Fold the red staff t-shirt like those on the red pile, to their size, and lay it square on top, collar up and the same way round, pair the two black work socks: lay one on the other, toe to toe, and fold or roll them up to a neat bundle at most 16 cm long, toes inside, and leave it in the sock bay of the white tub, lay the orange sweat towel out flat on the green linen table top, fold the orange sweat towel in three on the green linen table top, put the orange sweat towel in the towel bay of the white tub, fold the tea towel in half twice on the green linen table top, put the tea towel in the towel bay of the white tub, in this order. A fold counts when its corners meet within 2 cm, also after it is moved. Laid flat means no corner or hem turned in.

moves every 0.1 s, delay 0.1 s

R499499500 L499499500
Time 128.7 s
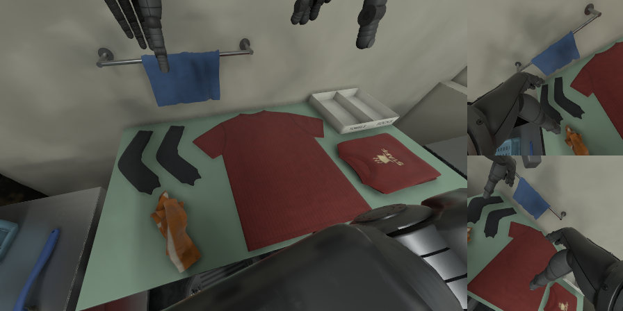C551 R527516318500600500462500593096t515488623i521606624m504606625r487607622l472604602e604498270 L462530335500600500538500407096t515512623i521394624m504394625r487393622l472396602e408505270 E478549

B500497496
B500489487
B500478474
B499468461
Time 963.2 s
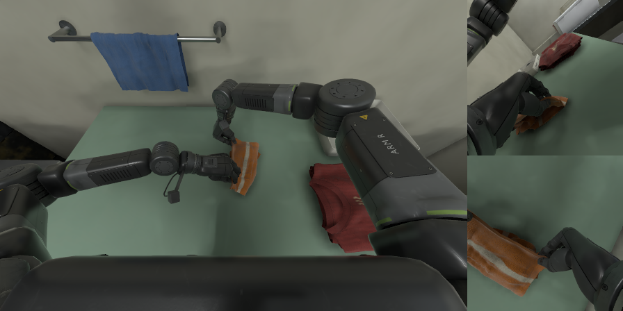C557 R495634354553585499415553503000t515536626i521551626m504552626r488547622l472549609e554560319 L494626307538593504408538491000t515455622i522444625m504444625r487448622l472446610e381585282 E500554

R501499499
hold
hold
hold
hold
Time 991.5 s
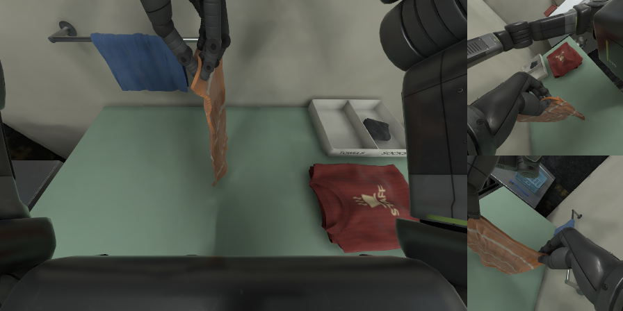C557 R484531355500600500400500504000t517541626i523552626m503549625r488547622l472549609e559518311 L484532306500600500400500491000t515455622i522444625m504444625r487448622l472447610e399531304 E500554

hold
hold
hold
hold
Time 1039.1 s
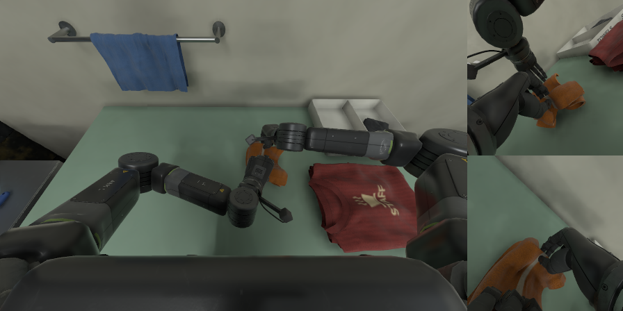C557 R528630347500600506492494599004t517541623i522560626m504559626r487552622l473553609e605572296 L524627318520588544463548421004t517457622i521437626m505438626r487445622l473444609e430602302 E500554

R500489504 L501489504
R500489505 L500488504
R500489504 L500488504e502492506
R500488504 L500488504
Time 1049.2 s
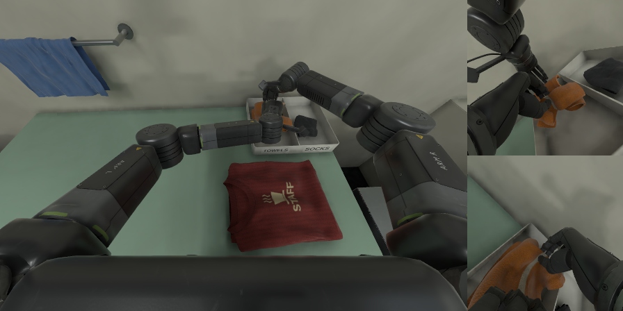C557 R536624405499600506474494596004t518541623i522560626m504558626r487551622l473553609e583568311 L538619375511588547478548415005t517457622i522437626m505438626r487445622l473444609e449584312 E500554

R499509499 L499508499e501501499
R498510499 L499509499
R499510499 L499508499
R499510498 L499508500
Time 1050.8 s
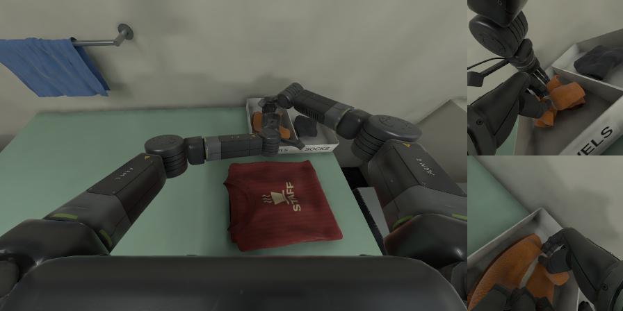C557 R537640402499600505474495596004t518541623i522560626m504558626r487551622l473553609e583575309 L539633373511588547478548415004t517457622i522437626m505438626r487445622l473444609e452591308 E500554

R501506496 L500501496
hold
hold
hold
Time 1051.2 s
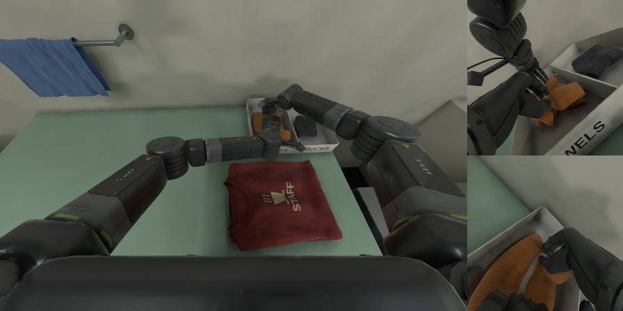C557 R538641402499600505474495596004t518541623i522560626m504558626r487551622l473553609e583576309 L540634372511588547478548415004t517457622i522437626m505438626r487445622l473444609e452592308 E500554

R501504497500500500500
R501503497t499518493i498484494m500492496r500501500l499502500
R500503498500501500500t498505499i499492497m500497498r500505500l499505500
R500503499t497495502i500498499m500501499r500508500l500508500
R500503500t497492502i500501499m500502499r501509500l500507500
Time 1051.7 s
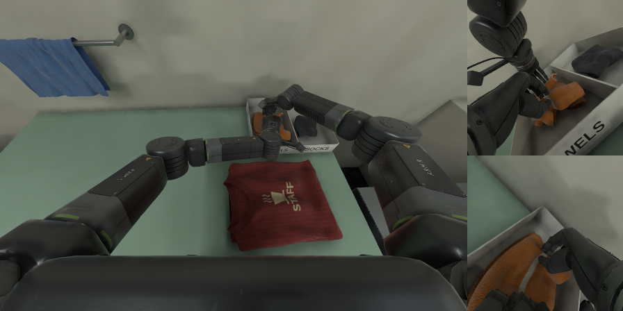C557 R538640401499600506474494596004t518541623i521560626m504559626r487552622l472554609e583576309 L540634372511588547478548415004t517457622i522437626m505438626r487445622l473444609e452592308 E500554

R500503501i500500499m500501499r501505500l500505500
R499502502499501499500t497491500i500503499m500504499r500505500l500505500
R499502502t497493500i500502500m500503500r500502500l500503500
R499502502t497490500i500506500m501506500r500504500l500505500
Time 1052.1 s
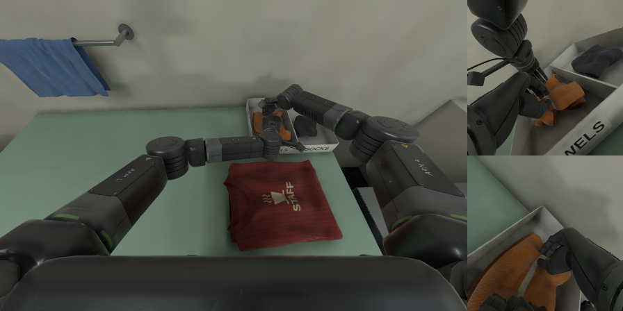C557 R537641402499600505475495597012t516533624i521560625m504561625r488562621l472563609e582576310 L540634372511588547478548415004t517457622i522437626m505438626r487445622l473444609e452592308 E500554

R499502501499500499500t497492500i500506500m501506500r500503500
R499502501t498490500i500508500m500508501r500505500l500505500
R499502501t498491500i500508500m500507501r500504500l500504500
R499502502499501500500t499490500i500508501m500507501r500504500l500504500
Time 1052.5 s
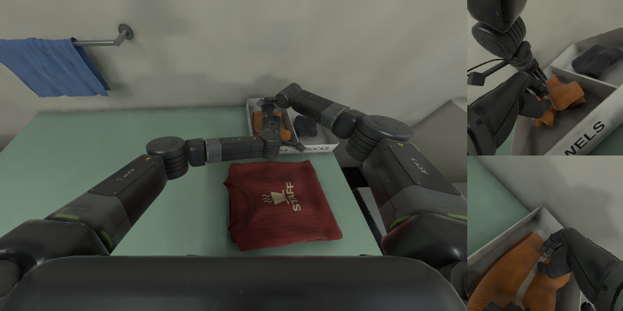C557 R537641403500600504476496597025t514527624i521566624m505567624r488566621l472568609e580576310 L540634372511588547478548415004t517457622i522437626m505438626r487445622l473444609e452592308 E500554

Rt500489500i500509500m500508500r500505500l500505500
R499501501i500508501
R499501501t501490501i500508501m500507501r500504500l500504500
R499501502t501496501m500504501r500501500l500501500
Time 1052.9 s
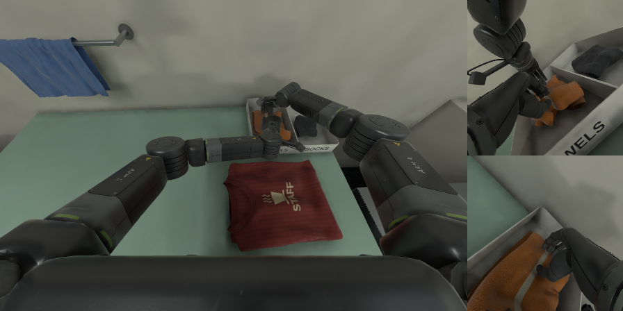C557 R537641404500600503476497597040t513520623i521574625m504575625r488572622l472574609e578576311 L540634372511588547478548415004t517457622i522437626m505438626r487445622l473444609e452592308 E500554

R499502501500501499500t501500501i500501500m500501500r500498500l500498500
R499502501t501502501i500499500m500498500r500499500l500499500
R499502501i500499500m499500500r500502500l500502500
Rt501507500i500497500m500499500r500501500l500501500
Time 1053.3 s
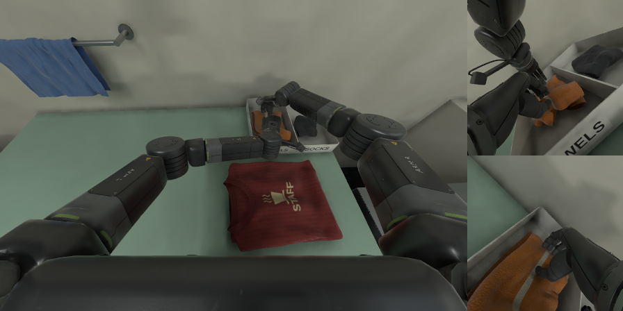C557 R537641405500600503477497597046t514517624i521578625m504578625r488572621l472574609e577576312 L540634372511588547478548415004t517457622i522437626m505438626r487445622l473444609e452592308 E500554

R499502500t502511499i500495500m500498500l500499500
R499502500500500500500t501509499i500496500r500498500
Rm500497500r500497500l500497500
Rt500502500r500496500l500497500
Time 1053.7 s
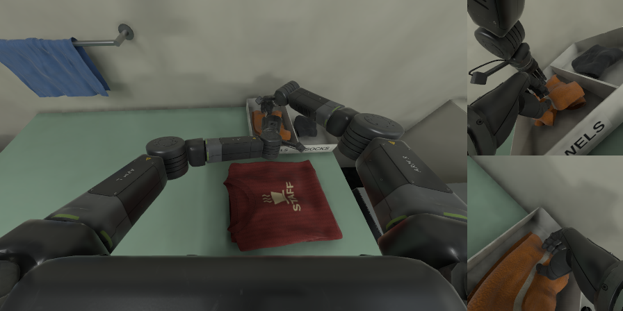C557 R537641406500600503477497597036t515524624i521573625m504576625r488573622l472574609e576576312 L540634372511588547478548415004t517457622i522437626m505438626r487445622l473444609e452592308 E500554

R499501498500500500500t500501500
Rm500499500l501498500
Rt501500500r500499500
hold
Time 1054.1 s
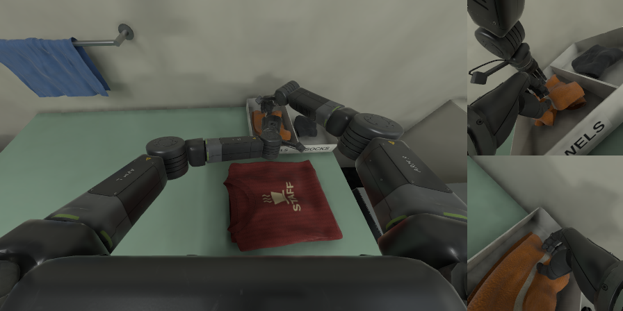C557 R537641406500600503477498597034t514525624i521573625m504574625r488569622l473571609e576576312 L540634372511588547478548415004t517457622i522437626m505438626r487445622l473444609e452592308 E500554

R499500499t501499501
R499497499
R499491499
R499483499m500499500r500499500l500499500
R500476500501499500500i500499500
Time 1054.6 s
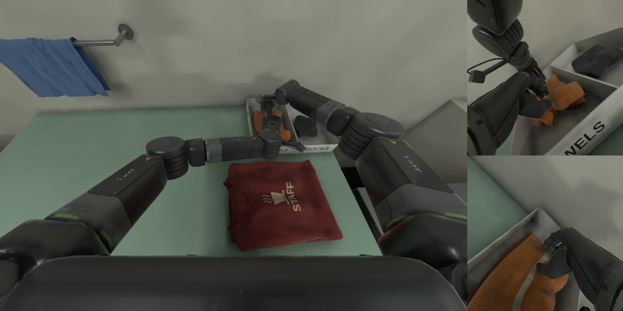C557 R537640406500600502477498597034t515524625i521573625m504574625r488568622l473570609e576575312 L540634371511588547478548415004t517457622i522437626m505438626r487445622l473444609e452592308 E500554

R501471501501498500500t500496500i500501500r500506500l500506500
R502470502501497500500t500494500i500504500m500503500r500509500l500509500
R504470503501497500500
R505472503502497501500
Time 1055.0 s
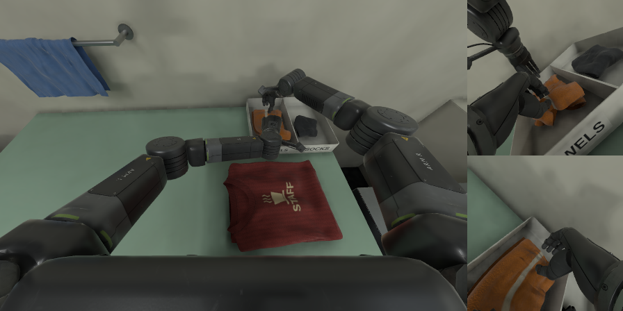C557 R538629407500600504475497597040t515519625i521575625m504575625r488575622l473577609e579571312 L540634371511588547478548415004t517457622i522437626m505438626r487445622l473444609e452592308 E500554

R506473504502497501500
R506479503e503489501
R504484502501498500500
R502490501
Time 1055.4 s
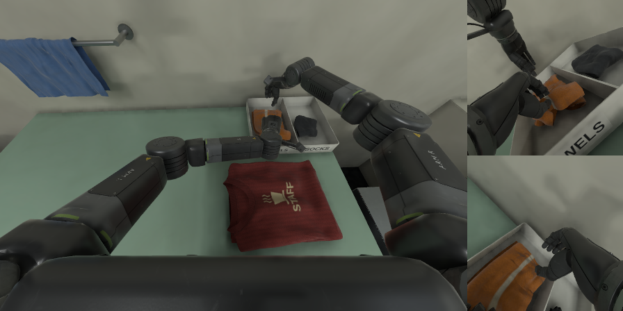C557 R540620408499600506472494596043t515518625i521576625m504576625r488577622l473579609e581567312 L540634371511588547478548415004t517457622i522437626m505438626r487445622l473444609e452592308 E500554

hold
hold
hold
R500498499 L499498499499500500500
R501497499500499500500 L499498499498500501500
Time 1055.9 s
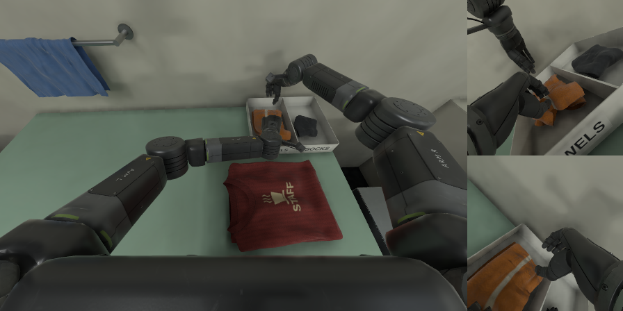C557 R541619409499600506471494595043t515518625i521576625m504576625r488577622l473579609e581566312 L540634371511588547478548415004t517457622i522437626m505438626r487445622l473444609e452592308 E500554

R503495500500497500500 L499496500495500501500
R504494501500496500500 L500495500492500502500
R505492501500495500500 L500493500490501502500e504487506
R505492501500495500500 L500493499489501503500
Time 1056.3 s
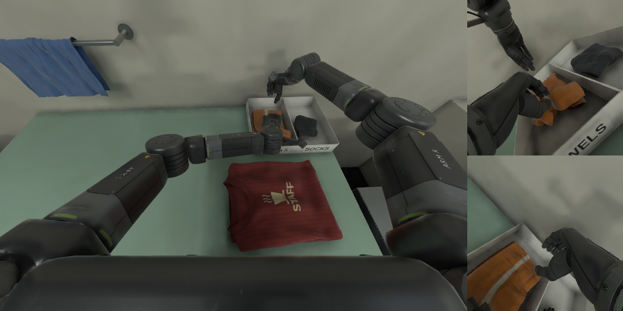C557 R542618409499600506467494594043t515518625i521576625m504576625r488577622l473579609e582566312 L540633371509591540477541412005t517458622i522437626m505438626r487445622l473444609e453590309 E500554

R507491501500495500500 L499493499489501503500
R506492501500494500500 L499494499489500503500r501501500
R506491502500494500500 L499495500489500503500
R506492502500494500500 L499496500489500503500
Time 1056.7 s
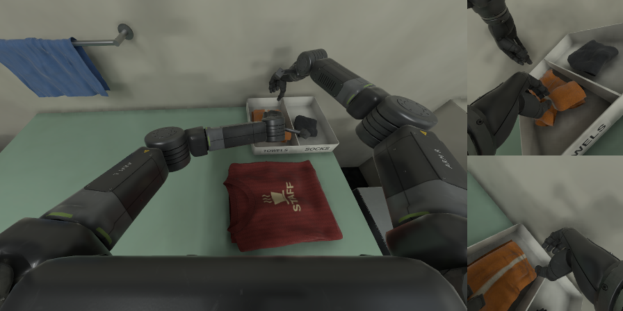C557 R545615410498600506460494591043t515518625i521576625m504576625r488577622l473579609e581565312 L540631371506596526475527407005t517458622i522438626m505439626r487445622l473444609e454586310 E500554

R506492502500495500500 L499497499489501503500
R506493500500496499500 L499497499489501503500t502477489e509485504
R504494500500497499500 L499498499489501503500r500501500e510481505
R502495500 L500498500489500503500
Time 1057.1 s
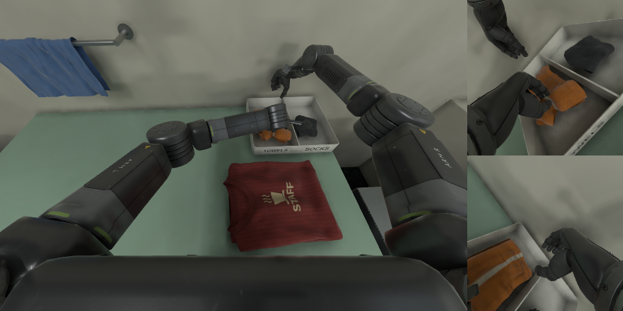C557 R547612411498600505454494589043t515518625i521576625m504576625r488577622l473579609e580564313 L539631370502599511474511404005t517459622i521438626m505439626r488446622l473444609e457582311 E500554

R500497499500499500500 L500498499489500503500i499518493
L499498499489500503500
L499499499489501503500m500510496e516488499
L499500500489501503500l500501500
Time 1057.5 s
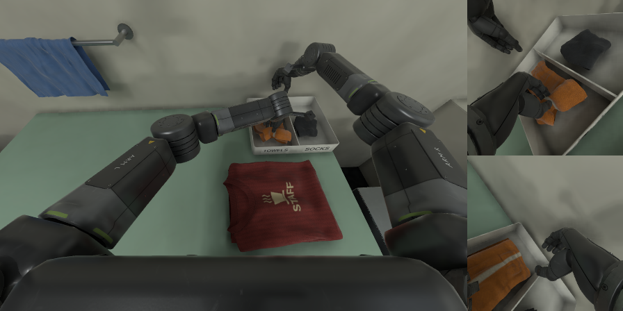C557 R548612411498600505453495588043t515518625i521576625m504576625r488577622l473579609e579564313 L539631370498600496473496404005t517460623i522439626m505440625r488446622l473444609e462577312 E500554

L499499500489500503500e520486497
L499500499490500502500m500510496
L499499499493500502500
L499499498496501501500
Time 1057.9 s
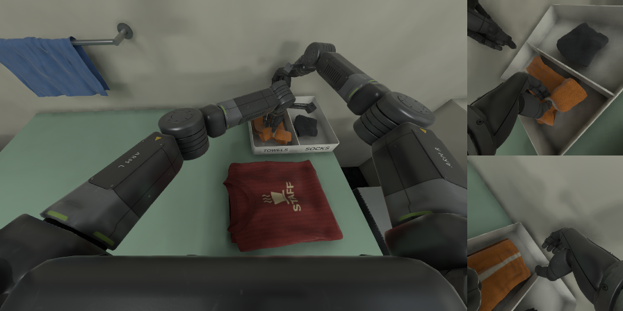C557 R548612411498600505453495588043t515518625i521576625m504576625r488577622l473579609e579564313 L539631370495599484473483405005t517460623i522439626m504441625r488446622l473445609e468572311 E500554

Lr500501500
hold
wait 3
L498499498
hold
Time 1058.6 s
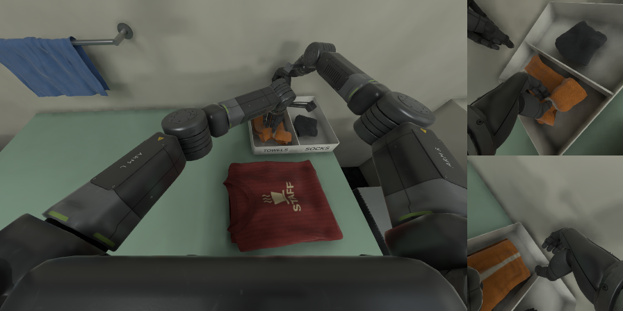C557 R548612411498600505453495588043t515518625i521576625m504576625r488577622l473579609e580564313 L539631369494598480472479406005t517460623i522440625m504441625r488447622l473445609e470571310 E500554

Lt501475488
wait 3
L499499499
L499500500
L500502502
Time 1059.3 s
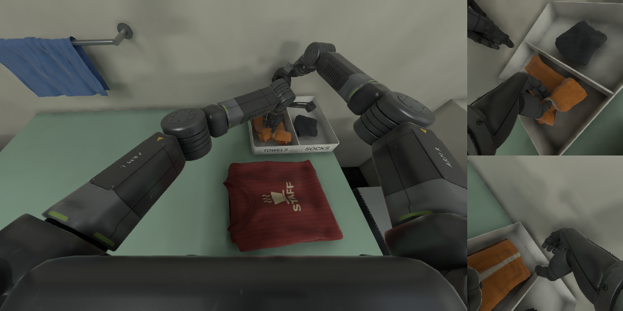C557 R548612411498600505453495588043t515518625i521576625m504576625r488577622l473579609e579564313 L539631369494598480472479406005t517460623i522440625m504441626r488447622l473445609e470571310 E500554

L500503503
L500505504
L500506504
L501506503501500499500
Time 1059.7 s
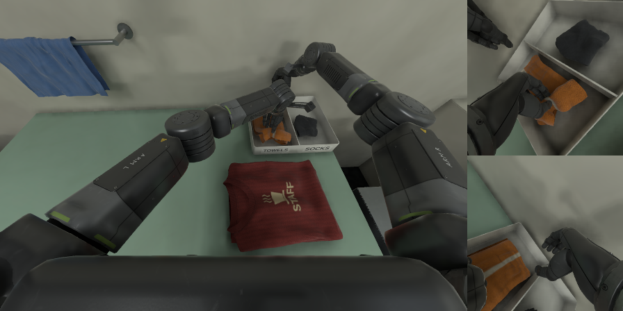C557 R548612411498600505453495588043t515518625i521576625m504576625r488577622l473579609e579564313 L539633371494598480472479406005t517460623i522440625m504441626r488447622l473445609e472572309 E500554

L500506503502500499500
L500506502504500499500
L500507500504500499500
L499507498504500499500i498518494
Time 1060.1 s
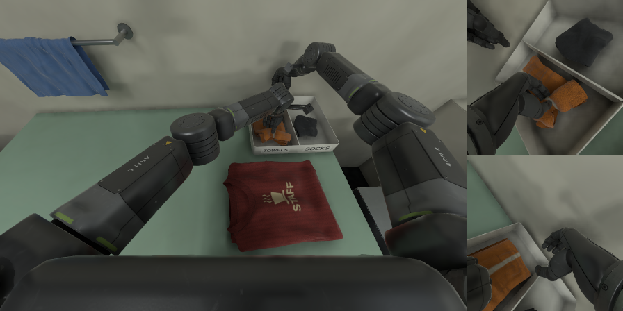C557 R548612411498600505453495588043t515518625i521576625m504576625r488577622l473579609e579564313 L540636373495598482472482406005t517460623i522440625m504441626r488447622l473445609e475573308 E500554

L498507497504499499500
L498505497
L498503497502500499500m501510496r500501500l500501500
Lt502474488
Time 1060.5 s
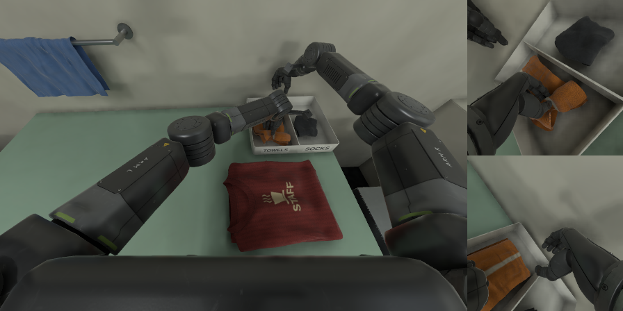C557 R548612411498600505453495588043t515518625i521576625m504576625r488577622l473579609e579564313 L541638373496599488473487405004t517460623i521440626m504441626r488447622l473445609e472575309 E500554

L498501498
hold
hold
L498502497503500500500i498518493
L497504495506500499500
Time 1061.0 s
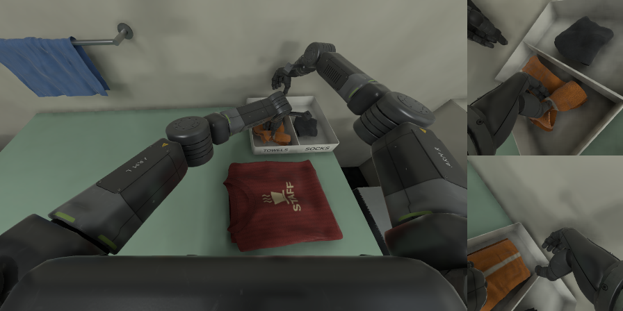C557 R548612411498600505453495588043t515518625i521576625m504576625r488577622l473579609e579564313 L541639372496599489472488405004t517460623i522440626m504441626r488448622l473446609e471576309 E500554

L496506493509500497500
L495507493510499497500
L495506494508499497500m500511495
L496506496
